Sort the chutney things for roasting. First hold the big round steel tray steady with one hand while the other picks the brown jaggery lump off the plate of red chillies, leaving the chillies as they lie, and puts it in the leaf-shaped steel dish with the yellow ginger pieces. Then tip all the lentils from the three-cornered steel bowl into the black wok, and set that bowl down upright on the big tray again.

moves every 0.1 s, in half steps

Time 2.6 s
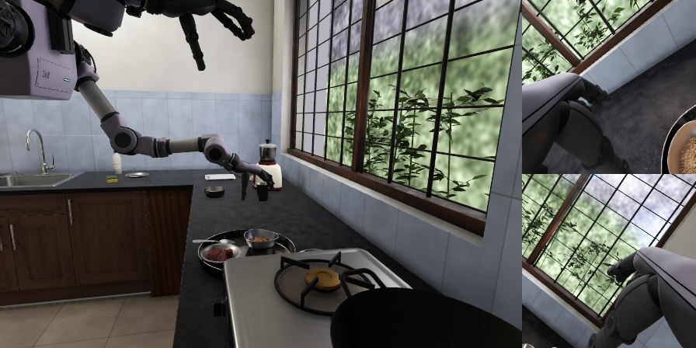C511 R479465411552580530573441533096t515488623i526605624m505606625r484606622l460602603e380439329 L498568514525596512410528467096t515512623i526395624m505394625r484394622l460398603e381522511

L564396588519482433500
L562376580519492429500
L551364566519502429500
L540360544519514431500
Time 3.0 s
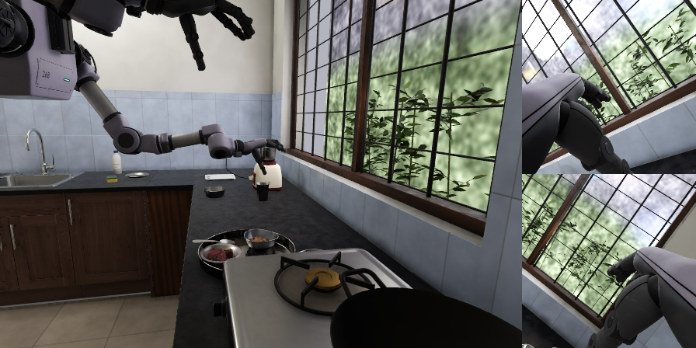C511 R479465411552580530573441533096t515488623i526605624m505606625r484606622l460602603e380439329 L514537532572564527443576470096t515512623i526394624m505394625r484394622l460398603e382522515

L526366523519526438500
L517350498523538444500
L507322470530546448500e514490516
L495316454535546455500e519486508
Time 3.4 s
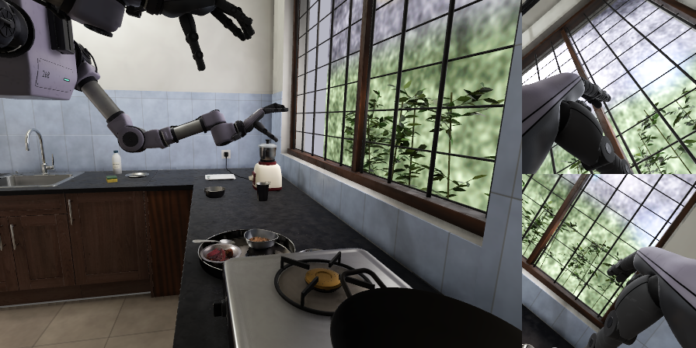C511 R479465411552580530573441533096t515488623i526605624m505606625r484606622l460602603e380439329 L518506531595530513471596495096t515512623i526394624m505394625r484394622l460398603e384521519

L481338447537542465500
L472374451535536476500
L471406460531530485500
L474428468526524489500
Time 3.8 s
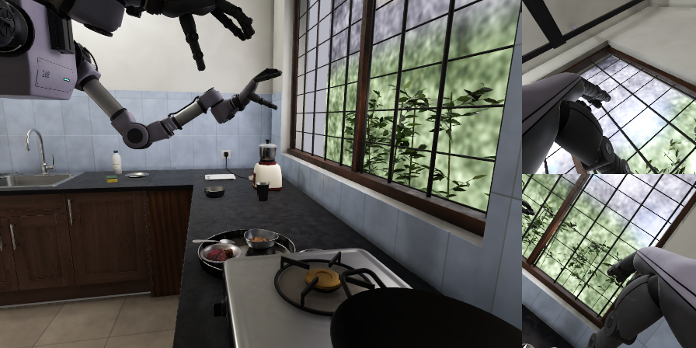C511 R479465411552580530573441533096t515488623i526605624m505606625r484606622l460602603e380439329 L513476519599510490493596526096t515512623i526394624m505394625r484394622l460398603e387518521

L480454478519516494500
L485472485513510498500
L492486494507506499500
hold
